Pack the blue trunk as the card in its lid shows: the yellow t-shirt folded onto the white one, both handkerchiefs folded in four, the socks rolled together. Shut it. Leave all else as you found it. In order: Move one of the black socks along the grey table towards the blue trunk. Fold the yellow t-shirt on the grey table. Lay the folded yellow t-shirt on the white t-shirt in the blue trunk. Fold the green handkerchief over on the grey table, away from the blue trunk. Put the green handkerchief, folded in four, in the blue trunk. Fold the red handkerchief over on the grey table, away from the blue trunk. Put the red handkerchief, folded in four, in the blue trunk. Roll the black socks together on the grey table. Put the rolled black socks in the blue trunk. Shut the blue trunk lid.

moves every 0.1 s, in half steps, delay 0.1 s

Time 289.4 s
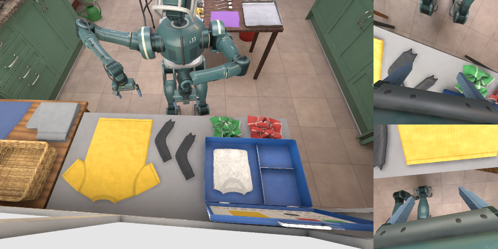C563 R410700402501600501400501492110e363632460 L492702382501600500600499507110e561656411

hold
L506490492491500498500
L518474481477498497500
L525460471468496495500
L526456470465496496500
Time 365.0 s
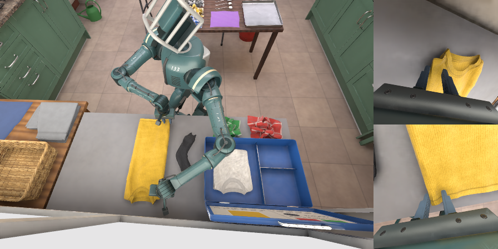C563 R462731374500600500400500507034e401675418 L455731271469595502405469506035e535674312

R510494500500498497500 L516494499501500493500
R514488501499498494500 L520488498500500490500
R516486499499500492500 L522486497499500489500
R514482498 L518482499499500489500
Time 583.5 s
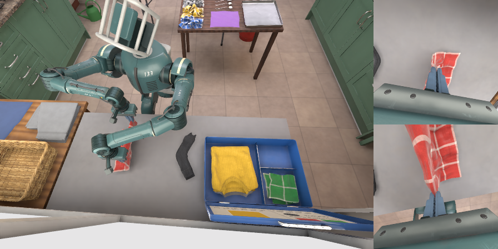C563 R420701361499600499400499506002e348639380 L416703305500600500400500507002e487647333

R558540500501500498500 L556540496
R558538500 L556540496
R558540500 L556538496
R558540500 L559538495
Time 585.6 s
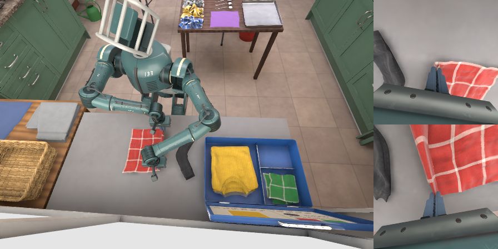C563 R456725359500600499400500506002e383652367 L452727303500600500400500507002e519658336

R462470503 L460468499
R460478502 L461476498
R460480502e460484509 L460478499
R458486502e459484511 L457484500
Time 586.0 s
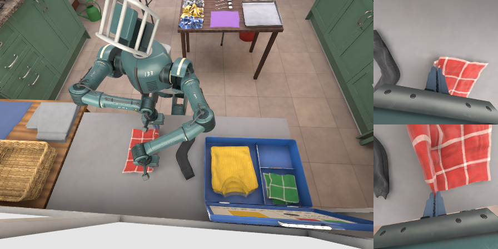C563 R446717359500600499400500506002e372647369 L443719303500600500400500507002e511654334

R455494503 L456492498
R453498502 L454496497
R453500502 L454498497
R452506503 L453504499
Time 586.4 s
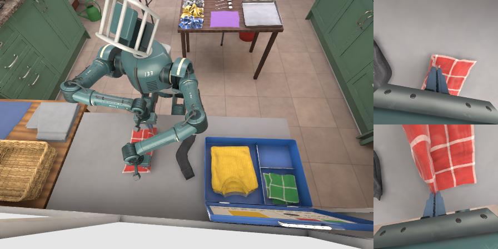C563 R438716358500600499400500506002e365646371 L435718302500600500400500507002e504654332

R452514503 L453512499
R453518502 L454516497
R453520502 L457518497
R456526501 L458522498
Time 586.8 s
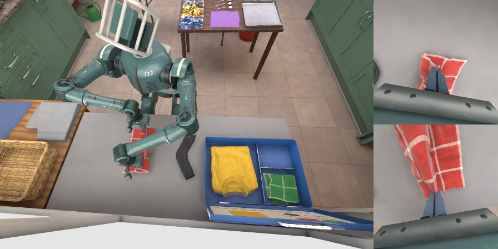C563 R427719358500600499400500506002e354648374 L424721302500600501400500507002e493656331

R459532504 L460528496
R462534503e470508512 L462532496
R463534502e473508512 L464532497
R469530501e478514508 L470530497
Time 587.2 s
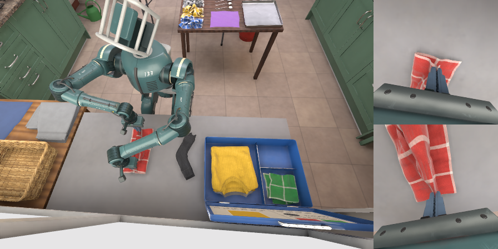C563 R418725358500600499400500506002e347650376 L416727302500600501400500507002e484660331

R475530503 L475528496
R478530503 L480526497
R480526502 L482524496
R489518504 L490516497
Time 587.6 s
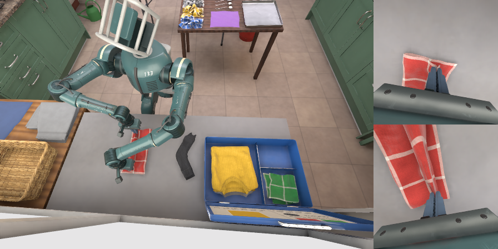C563 R413730358500600499400500506002e344653377 L411732302500600501400500507002e480663331

L497506498
hold
hold
R505504504 L501502498
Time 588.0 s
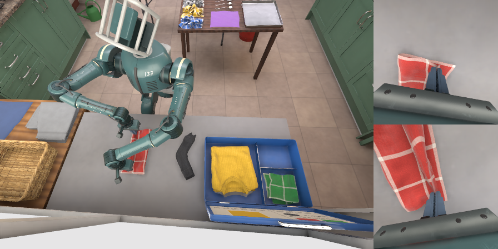C563 R412732358500600499400500506002e343654378 L410734302500600501400500507002e478664332

R508506503 L500504500
R510508503 L500506500
R510508503 L500506500
R508506503
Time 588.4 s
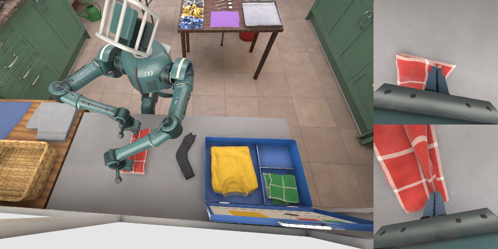C563 R413733358500600499400500506002e344655377 L409736303500600501400500507002e478665332

R505504504
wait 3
L501500498
hold
L501502498
